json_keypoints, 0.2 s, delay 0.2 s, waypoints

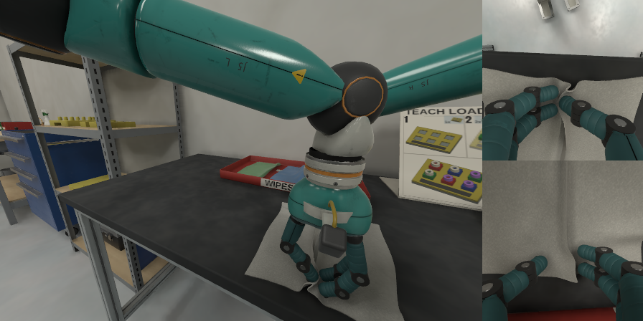R 567 -160 19, 1 2 -100, 40 92 2, 34, tips 0 -26 145, 12 25 146, -12 25 146. L 388 -82 16, 0 0 -100, 37 93 0, 0, tips 0 5 141, 12 -13 145, -12 -12 145. Base. Head 5 15. Camera 200 8 234, 96 8 -26, 9 -100 0
{"right": {"points": [565.8, -162.3, 139.1, 556.0, -184.4, 18.5, 577.5, -134.8, 19.8], "thumb": [0.0, -26.2, 145.0], "index": [11.5, 24.9, 146.4], "middle": [-11.5, 25.1, 146.5]}, "left": {"points": [388.3, -81.5, 136.0, 392.1, -72.5, 15.9, 384.7, -91.1, 16.0], "thumb": [0.0, 4.6, 141.5], "index": [11.5, -12.6, 144.7], "middle": [-11.5, -12.5, 144.9]}, "base": [0.0, 0.0, 0.000], "head": [0.088, 0.262]}

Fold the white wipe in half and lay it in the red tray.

{"right": {"points": [563.8, -163.5, 138.1, 553.1, -188.3, 17.9, 575.4, -136.6, 18.4], "thumb": [0.0, -27.2, 145.1], "index": [11.5, 25.9, 146.2], "middle": [-11.5, 26.4, 146.6]}, "left": {"points": [387.8, -82.5, 131.9, 392.2, -71.5, 12.0, 384.8, -90.1, 11.7], "thumb": [0.0, -8.2, 134.9], "index": [11.5, 0.4, 139.3], "middle": [-11.5, 1.3, 139.6]}, "base": [0.8, 0.2, 0.000], "head": [0.081, 0.262]}
